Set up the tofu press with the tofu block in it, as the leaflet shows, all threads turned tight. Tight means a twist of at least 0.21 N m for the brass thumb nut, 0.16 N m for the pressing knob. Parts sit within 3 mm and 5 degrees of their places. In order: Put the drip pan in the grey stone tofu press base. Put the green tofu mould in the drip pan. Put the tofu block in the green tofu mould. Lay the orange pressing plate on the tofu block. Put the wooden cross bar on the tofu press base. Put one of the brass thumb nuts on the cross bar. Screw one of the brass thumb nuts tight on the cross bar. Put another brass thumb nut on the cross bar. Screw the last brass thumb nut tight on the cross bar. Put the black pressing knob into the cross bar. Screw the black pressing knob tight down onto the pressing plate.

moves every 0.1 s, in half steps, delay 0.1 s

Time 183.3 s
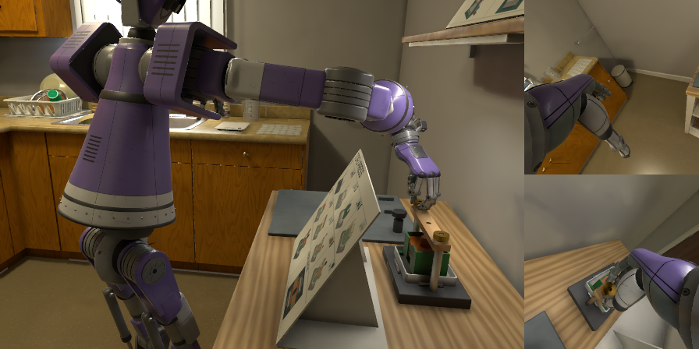C516 R592585483500600501521501402021t515528624i523565625m506562625r490543556e538521452 L452559633500600500438500421096t515512623i521394624m504394625r487393622e375553606

hold
hold
R500502502500500502500
hold
hold
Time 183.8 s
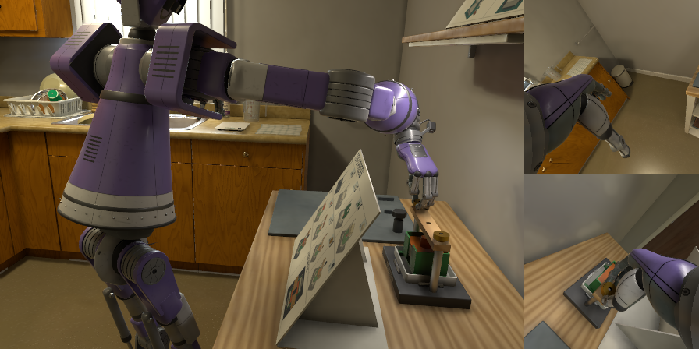C516 R592585483500600500515500401021t516528624i523565625m506562625r490543556e538521454 L452559633500600500438500421096t515512623i521394624m504394625r487393622e375553606

R500502502500494500500t501508498i500495499m500497499
R502502500500482500500t500501500i500499500m500499500
R502502500502448500500t500499500i500501500m500501500
R502502500502414500500t500499500i500501500m500502500
R500502500502398498500t500498500i500502500m500502500
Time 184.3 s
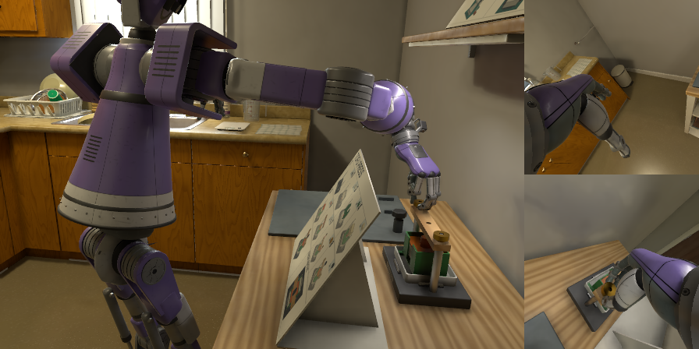C516 R592585483500600500559500420025t516526624i524568625m506564625r490543556e535519446 L452559633500600500438500421096t515512623i521394624m504394625r487393622e375553606

R500502500502394498500m500502500
R500500502500398500500t500498500
R500498502500398500500t500499500
R500498500502400498500i500499500
R498498498504402500500t500501500e459482455
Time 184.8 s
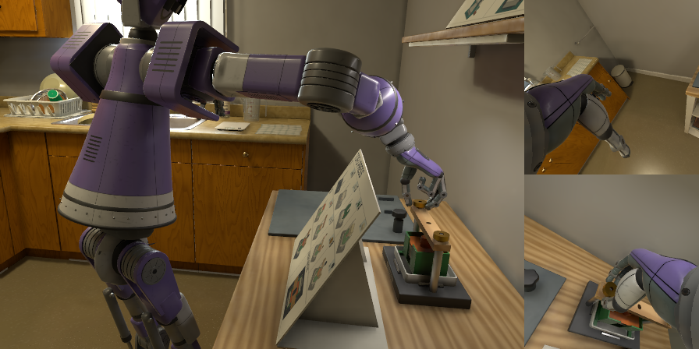C516 R592586483500600499600500505029t516524624i524568625m506567625r490543556e523511428 L452559633500600500438500421096t515512623i521394624m504394625r487393622e375553606

R500498500504414500500
R502498500504430498500m500498499e487484489
R502500498502438500500
R502498500502442500500m501498499
R502496500502444498500m501498499
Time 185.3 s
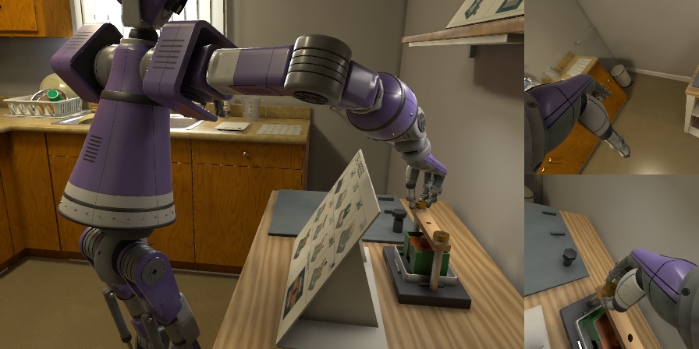C516 R592586483499600500580501560027t516525624i524568625m506567625r490543556e520509424 L452559633500600500438500421096t515512623i521394624m504394625r487393622e375553606

R502500500500440498500
R500500500500438500500
R500500502500432500500m500498500
R500500502500420498500
R500500502500406498500
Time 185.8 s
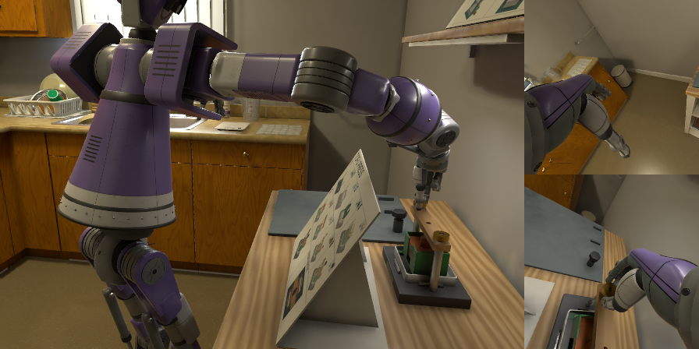C516 R592586483500600499520501598026t516525624i524568625m506565625r490543556e525514430 L452559633500600500438500421096t515512623i521394624m504394625r487393622e375553606

R500500502500398498500
R498500502500402500500m499499500
R498500500500440500500
Rm500501500
hold
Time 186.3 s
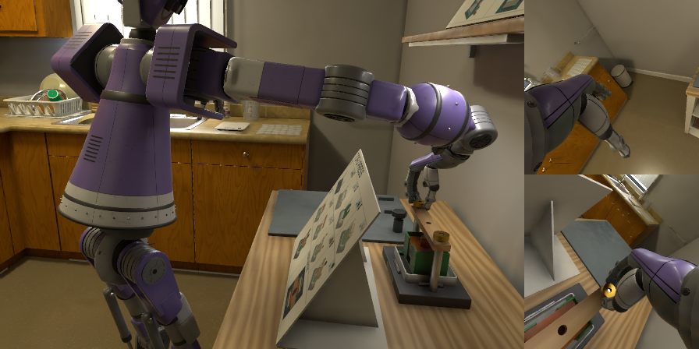C516 R592585483500600501464500593027t516524624i524568625m506565625r490543556e535520447 L452559633500600500438500421096t515512623i521394624m504394625r487393622e375553606

hold
R500500500500504500500t499503500i500497500m500498501r500497510
R500500500500508500500t499505500i500495500m500496501
R500500500500514500500t500501500i500495500
R500502500500526500500t500505499i500499500m500499499
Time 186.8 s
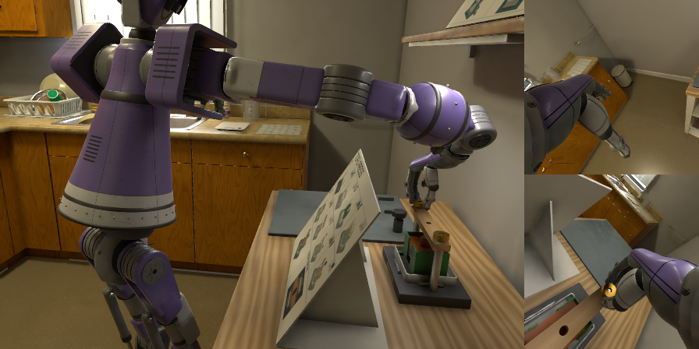C516 R592585483500600500470500595024t515525625i524564626m506564626r490540566e534519445 L452559633500600500438500421096t515512623i521394624m504394625r487393622e375553606

R502502498500556502500t501511498i499498499m500497498r500500498
R500500498500586502500t502515496i499497498m500496497r500500497
R498500498500594500500t502511497r500500497
R498500498500590500500t502512497i499494498m500495498r500500497
R498500500500580500500t503512497i499493498m500493497r500500497
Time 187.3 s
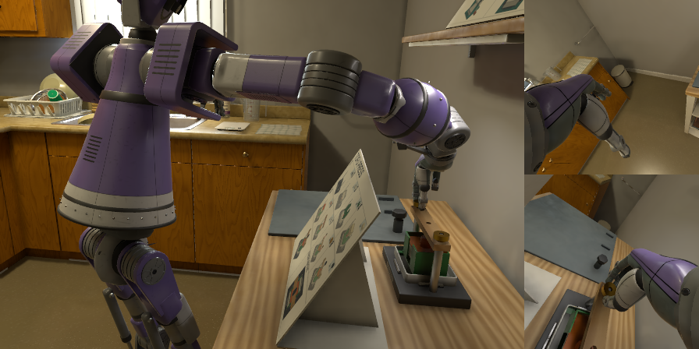C516 R592586483500600499541501591022t514528624i524566625m506565625r490540562e524512428 L452559633500600500438500421096t515512623i521394624m504394625r487393622e375553606

R498498500502566500500r500500497
R498498502502558500500r500501497e487484487
R498500502500556502500r500501497
R498500502500556502500
R496502502500562500500
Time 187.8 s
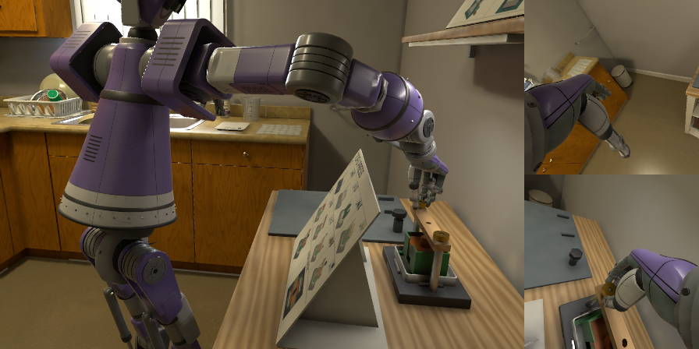C516 R592586483499600500584501554022t514528624i524565625m506565625r490541558e520507425 L452559633500600500438500421096t515512623i521394624m504394625r487393622e375553606

R496502502500568500500r500501499e504512504
R498502502498574500500
R498502502498586502500
R498502502498596502500t504512497r500501499
R498504502498602500500
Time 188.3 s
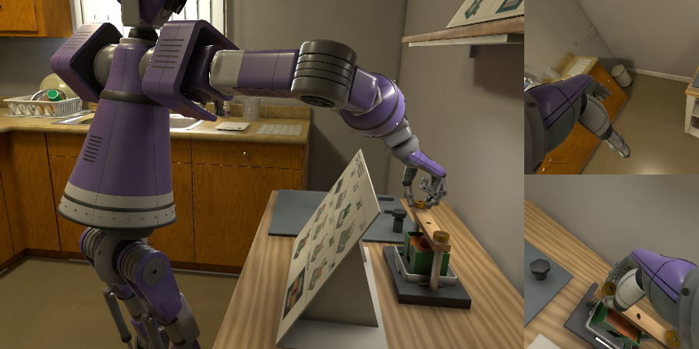C516 R592586483500600501596501471022t515528624i524566625m506565624r490543556e525512429 L452559633500600500438500421096t515512623i521394624m504394625r487393622e375553606

R500504502498604500500
R500504502496602502500
R500504502496604502500
R500502502498602502500e540524579
R500502502498594502500
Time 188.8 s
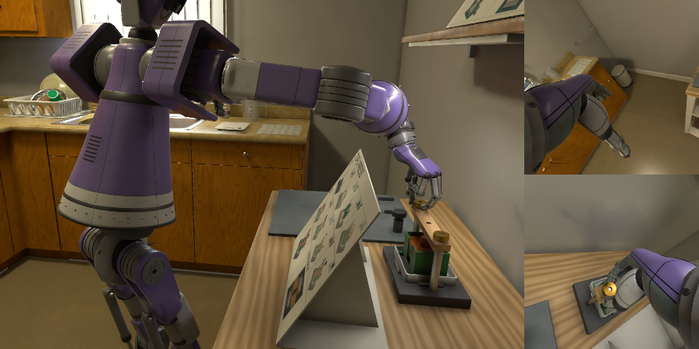C516 R592585483501600501540501408022t516528624i524565625m506564624r490543556e536520448 L452559633500600500438500421096t515512623i521394624m504394625r487393622e375553606

R500502502498558502500
hold
hold
hold
R502502500498494500500t501509498i499495499m500496499
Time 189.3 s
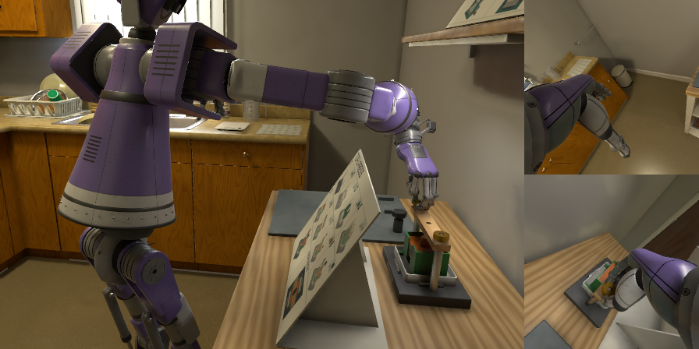C516 R592585483500600501516501401022t516528624i524565625m506564624r490543556e538522454 L452559633500600500438500421096t515512623i521394624m504394625r487393622e375553606

R502502500498482500500t500503500i500499500m500499500
R502502500500448500500t500499500i500501500m500501500
R502502500500414500500t500499500i500501500m500502500
R500502500500400500500t500498500i500501500
R498500500500394500500i500501500
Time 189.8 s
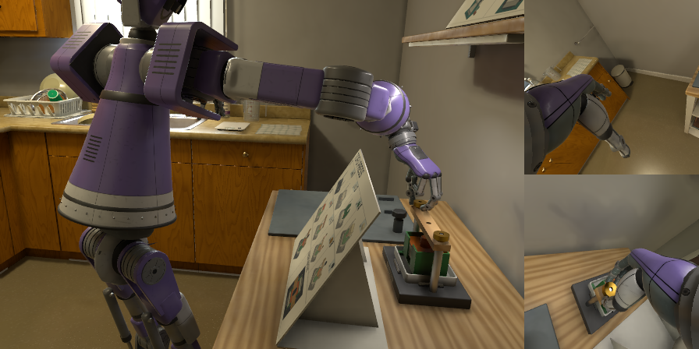C516 R592586483500600500567500426026t516526624i524567625m506566625r490543556e533518442 L452559633500600500438500421096t515512623i521394624m504394625r487393622e375553606

R498498500502396500500
R500498500502398500500
R500498500502398498500
R500500500502400500500e463478460
R500498500504416500500i500499499m500499499
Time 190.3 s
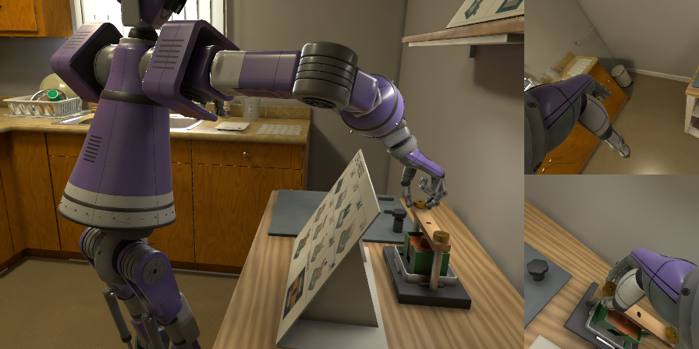C516 R592586483499600499599501514028t516525624i524569625m506567625r490543556e522510426 L452559633500600500438500421096t515512623i521394624m504394625r487393622e375553606

R502498502504430498500i500498499
R502498502502438498500
R502496500500440498500m501498499
R502498498500444498500
R502500498500442500500
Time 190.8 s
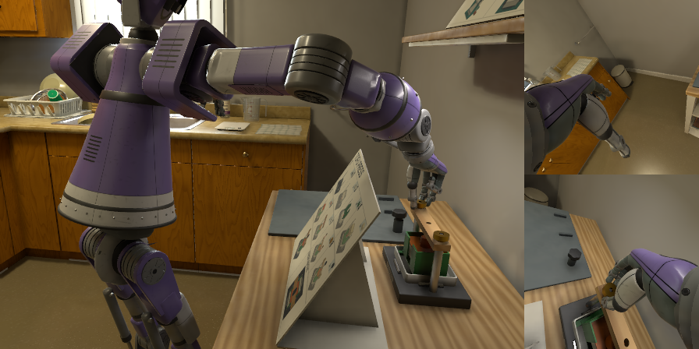C516 R592586483500600499573500568027t516525624i524567624m507566624r490543556e520509425 L452559633500600500438500421096t515512623i521394624m504394625r487393622e375553606

R502500500500438500500
R500500502502432500500
R498500502502418500500
R500500502500406498500
R500500502500398498500m500500501
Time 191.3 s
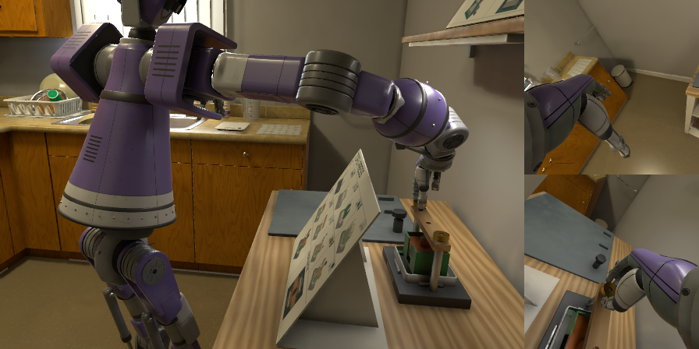C516 R592586483500600500510500600027t516525624i524568624m507566624r490543556e528515434 L452559633500600500438500421096t515512623i521394624m504394625r487393622e375553606

R498500502500404498500
R498500502500440500500
R500502500498480500500
R500502498498496500500
Rm500501500
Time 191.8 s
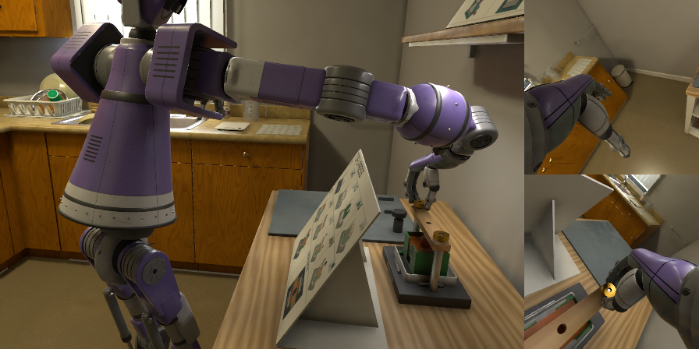C516 R592586483500600501464499593027t516524624i524567624m507566625r490543556e536520447 L452559633500600500438500421096t515512623i521394624m504394625r487393622e375553606

Ri500501501m499502500r500498505
R500500500r500499505
Rt499500500m500502501r500498506
R500500500500502500500t499506500i500496500m500496501r500499506
R500500500500506500500i500495500r500499505
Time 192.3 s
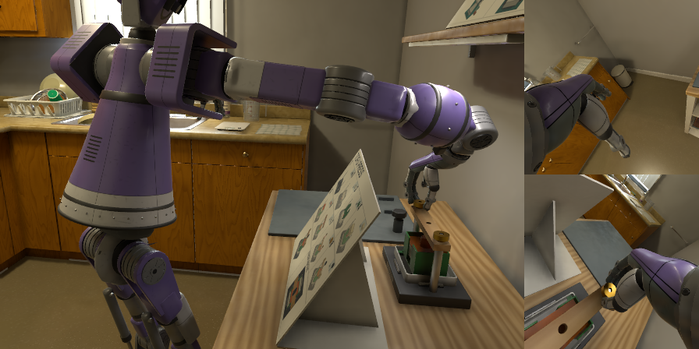C516 R592586483500600500465500594027t515525625i524567625m506567625r490540563e536520447 L452559633500600500438500421096t515512623i521394624m504394625r487393622e375553606

R500500500500512500500t500501500i500495500m500495500
R500500500500518500500t500504499i499499500m500499499
R500500500500538500500t501510497i499497499m500497498r500500498
R500502498500572500500t502516496i499495498m500495498r500500497
R498500498500592502500t503516496i499494498m500495498r500500497
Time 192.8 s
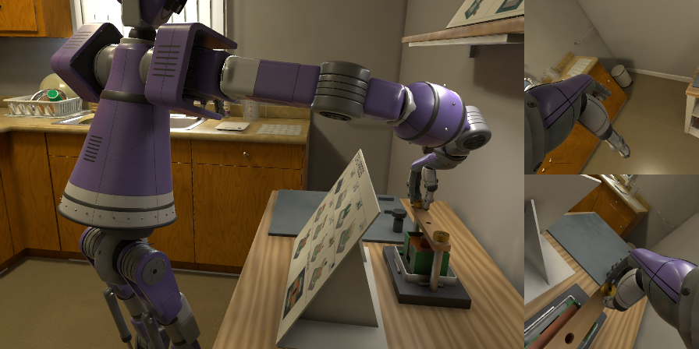C516 R593586483500600499498501600022t514528624i524565625m506564625r490540564e530516437 L452559633500600500438500421096t515512623i521394624m504394625r487393622e375553606

R498500498500592502500i499493498m500494498r500500497
R498500500500584500500i499492498r500500497
R498500500502572500500r500500497
R498500502502562500500m499494498r500501497
R498500502500556500500
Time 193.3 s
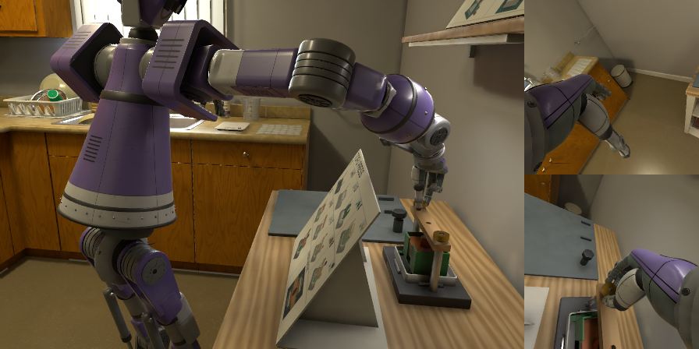C516 R592586483500600500571500570021t514529624i524565625m506564625r490541559e521508426 L452559633500600500438500421096t515512623i521394624m504394625r487393622e375553606

R498500502500552500500t504514496r500501497
R496500502500554502500e498494498
R496502502500560502500e500512498
R498502502498566500500t505514497r500501499
R498502502498576500500
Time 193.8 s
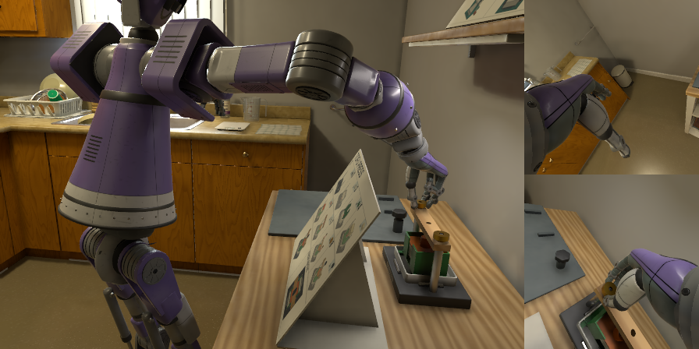C516 R592586483500600500596500527021t514529624i524566625m506564625r490542556e521508425 L452559633500600500438500421096t515512623i521394624m504394625r487393622e375553606

R498504504498590502500
R498504504498600502500
R500504502498602500500
R500504502496602500500
R500504502496604502500
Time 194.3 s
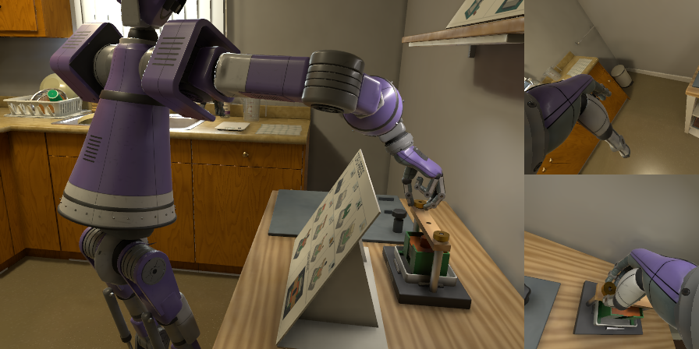C516 R592586483501600501574500433021t515529625i524566625m506564625r490543556e530516437 L452559633500600500438500421096t515512623i521394624m504394625r487393622e375553606

R502504502498604502500e544536579
R502504502498604502500
R502504502496582502500
R500504500498544502500
R500504500
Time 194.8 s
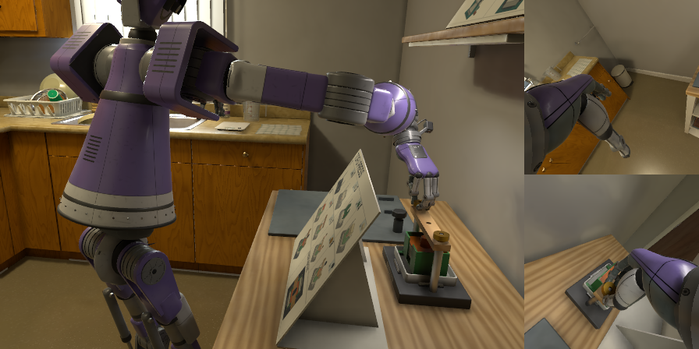C516 R592585483501600501516501401021t515529625i524565625m506563625r490543556e538523453 L452559633500600500438500421096t515512623i521394624m504394625r487393622e375553606

hold
R502504500498500502500
hold
hold
R500504500500494502500t502508498i499495499m500497499
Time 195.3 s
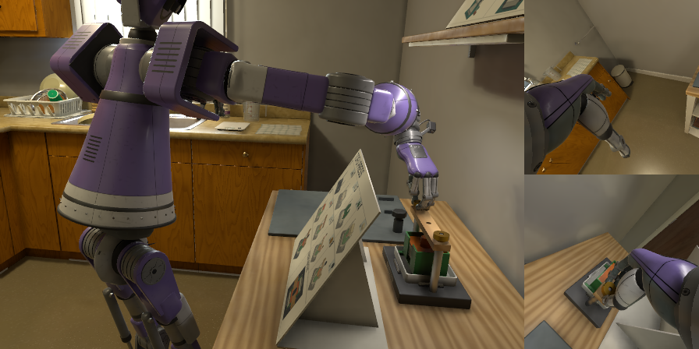C516 R592586483501600500515500401021t515529625i524565625m506563625r490543556e538523454 L452559633500600500438500421096t515512623i521394624m504394625r487393622e375553606

R502504500500482500500t500501500i500499500m500499500
R502504500500448500500t500499500i500501500m500501500
R502504500500414500500t500499500i500502500m500502500
R500502498500396500500t500498500i500502500m500502500
R500502500500394500500t500498500i500503500m500503500
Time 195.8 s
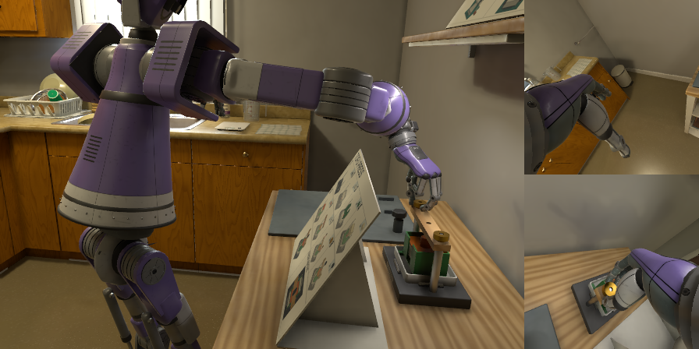C516 R592586483500600500566500425026t515526625i524568626m506566625r490543556e533519441 L452559633500600500438500421096t515512623i521394624m504394625r487393622e375553606

R500500500500394500500t500497500m500503500
R500500500500394498500i500501500m500503500
R500498500502396498500m500503500e454470445
R500498498502398500500
R502498498502414500500
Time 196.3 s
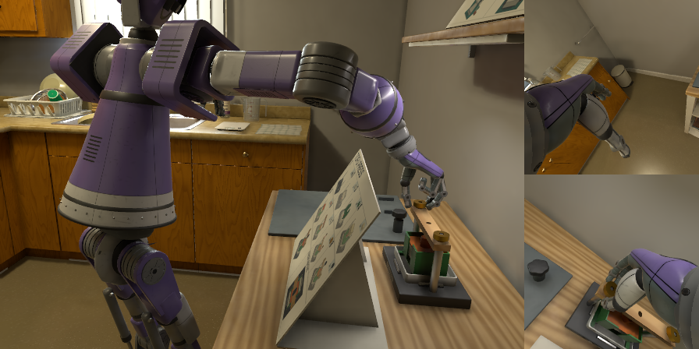C516 R592586483500600499599501515031t515523625i524570626m506570625r490543556e522510426 L452559633500600500438500421096t515512623i521394624m504394625r487393622e375553606

R504500498502430498500m500499501r500499503
R504498498502438498500r500499504
R504498498502444500500r500499505
R504498498502446500500t500501500m501499500r500499504
R504498500500444498500r500499504
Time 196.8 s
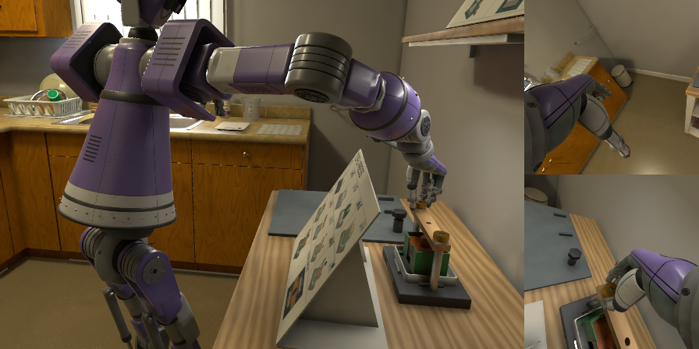C516 R592586483500600500574501568031t515523625i524570626m506569626r490541561e520508425 L452559633500600500438500421096t515512623i521394624m504394625r487393622e375553606

R502500500500440498500r500499503
R500500500500436500500r500500503
R500500502500424500500m500501500r500500502
R500500502500410500500
R502500502502398498500
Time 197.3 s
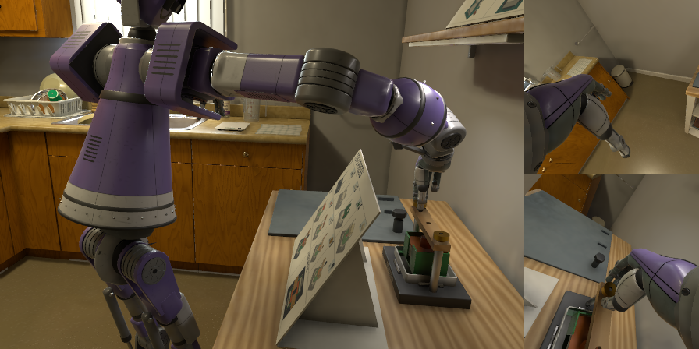C516 R592586483500600499515501599030t515524625i524570626m506569626r490540565e527515433 L452559633500600500438500421096t515512623i521394624m504394625r487393622e375553606

R502500504502396498500
R498502502500432500500
R496502502498472500500
hold
hold
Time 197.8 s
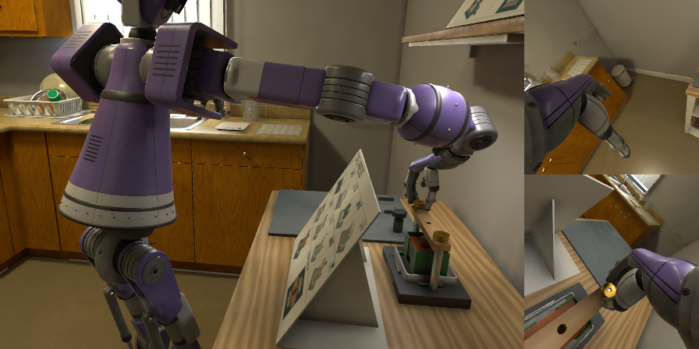C516 R592586483500600501464500593030t515524625i524570626m506569626r490540566e535520447 L452559633500600500438500421096t515512623i521394624m504394625r487393622e375553606

hold
hold
hold
R502502500
hold
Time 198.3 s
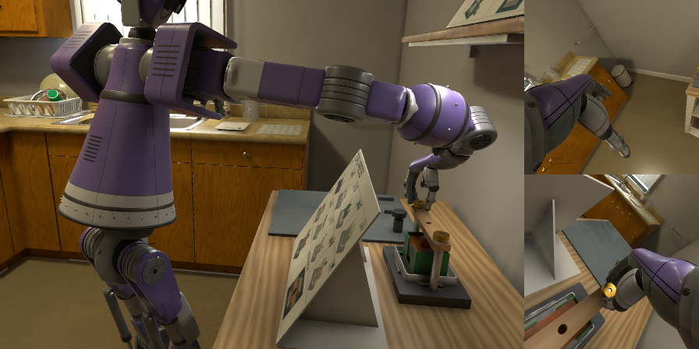C516 R592586483500600500465500594030t515524625i524570626m506569626r490540566e536520447 L452559633500600500438500421096t515512623i521394624m504394625r487393622e375553606

hold
hold
R500500500500504500500t500506500i500495500m500495500
R498500500500508500500t500507500i500494500m500494500
R498500500500514500500t500502500i500494500m500494500
R500500500500526502500t501505498i499498499m500499499
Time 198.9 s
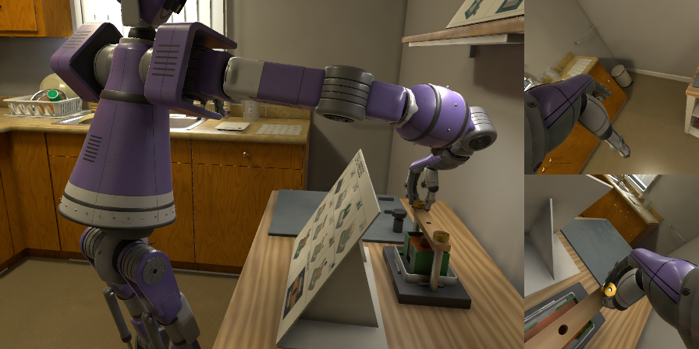C516 R592586483500600500470500596023t514526625i524565626m506564626r490540566e535519445 L452559633500600500438500421096t515512623i521394624m504394625r487393622e375553606

R500500500500556502500t502511497i499497499m500498498r500500499
R500500498500584500500t503517495i499495498m500496497r500500497
R498500498500594500500t504517496i499494498m500495498
R498500498500592500500i499493498r500500497
R498498502502580500500r500500497
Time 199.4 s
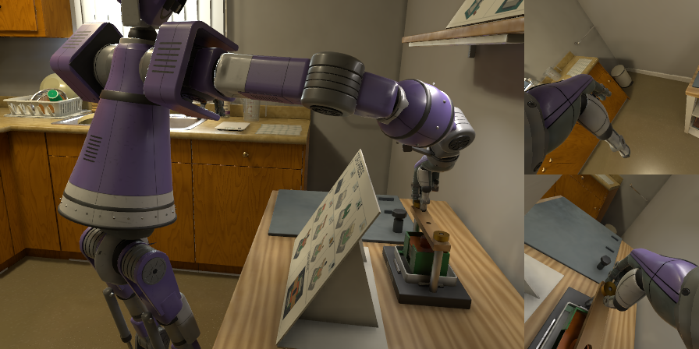C516 R593587483500600499533501594021t513529624i524565625m507564624r490540563e524512429 L452559633500600500438500421096t515512623i521394624m504394625r487393622e375553606

R498498502502566500500t504514496i499492498m499494498
R498500502502558500500r500500497
R496500504500554500500
R496500504500550500500r500501497
R496500504500554502500
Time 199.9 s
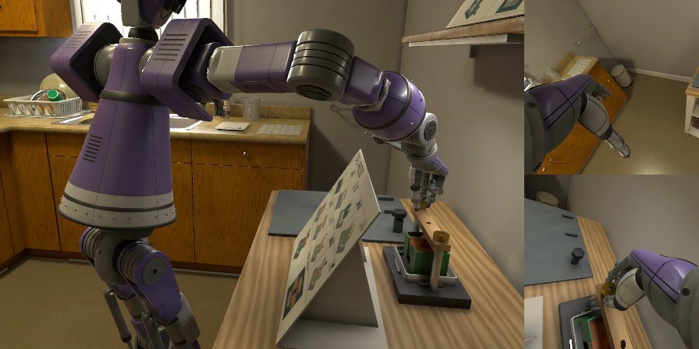C516 R592587483500600499581501559021t513529624i524565625m506564625r490540558e521505426 L452559633500600500438500421096t515512623i521394624m504394625r487393622e375553606

R496502504500562502500e502514500
R498502504500568500500t505514497r500501499
R498502504500582500500
R498504504498594500500
R498504504498600502500
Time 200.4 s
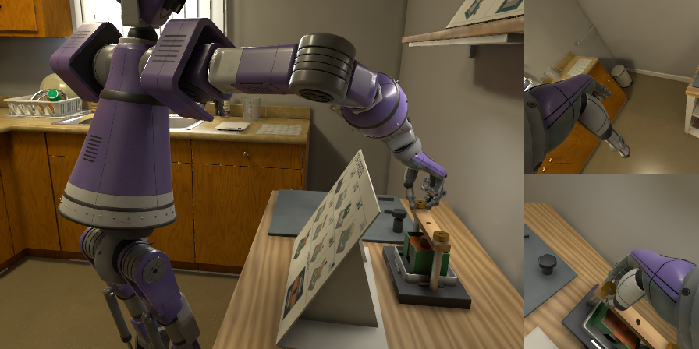C516 R592586483500600501600500496021t513529624i524565625m506564625r490542556e524510429 L452559633500600500438500421096t515512623i521394624m504394625r487393622e375553606

R500504504498604502500
R500504504498602502500
R500504504498602502500
R502504504496602502500e540538579
R502504502496600502500t506514496i498491498r500501499
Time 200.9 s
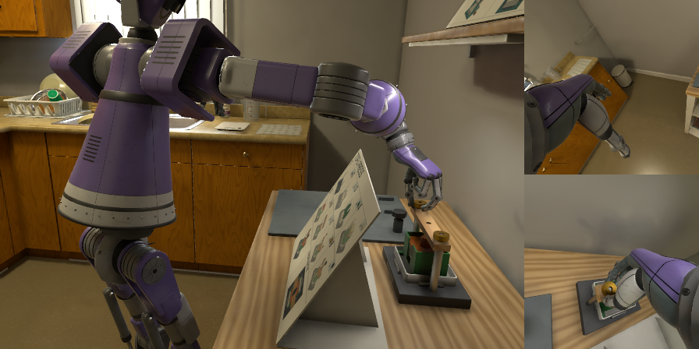C516 R592586483500600501553501415021t511529624i525566626m506564624r490542556e535521447 L452559633500600500438500421096t515512623i521394624m504394625r487393622e375553606

R498504502498568502500t507515496i497493498m500494498
R496502502498530502500t513516497i496491498m500492499
R496504498498508502500t509515496m500492498
hold
Rt508512497i497492498m500493498
